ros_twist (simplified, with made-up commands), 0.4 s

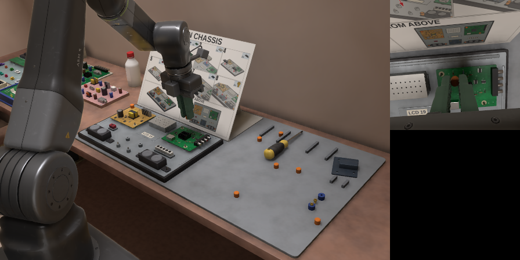R 579 149 787, 10 -1 -99, 0 -100 1, 11. Base. Camera -167 -620 1355, 61 61 -50, 68 -73 -7

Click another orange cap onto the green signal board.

twist: {linear: {x: -0.007, y: 0.055, z: -0.024}, angular: {x: 0.00, y: 0.00, z: 0.00}}
gripper: {position: 0.000}
cmd_vel: {linear: {x: 0.000, y: 0.000}, angular: {z: 0.000}}
